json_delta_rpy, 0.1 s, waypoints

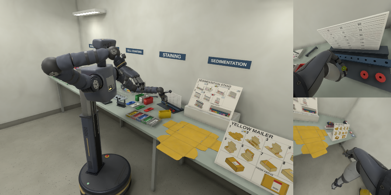R 424 -330 488, 0 0 -100, 100 0 0, 96, tips 15 -12 123, 21 106 124, 4 106 125, -13 107 122, -28 104 102. L 533 511 57, 21 -2 -98, -7 -100 0, 6, tips 15 -33 125, 16 -62 126, 6 -45 64, -10 -41 56, -22 -41 52. Base. Camera 714 -1179 777, -22 91 -36, 97 24 2

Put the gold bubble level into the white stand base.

{"right": {"position": {"x": -1.6, "y": -0.5, "z": 0.7}}, "left": {"position": {"x": -77.8, "y": 62.9, "z": 30.0}, "rotation": {"roll": 0.0, "pitch": 0.4, "yaw": 10.2}, "grip": 0.00, "thumb": {"thumb_x": 2.0, "thumb_y": -11.0, "thumb_z": -3.0}, "index": {"index_x": 1.3, "index_y": 10.4, "index_z": -3.4}, "middle": {"middle_x": 0.0, "middle_y": -0.2, "middle_z": -0.2}, "ring": {"ring_x": 0.0, "ring_y": -2.0, "ring_z": -1.0}, "little": {"little_x": 0.3, "little_y": -0.1, "little_z": -0.4}}, "base": {"forward": 0.7, "left": 0.0, "turn_left": 0.0}}
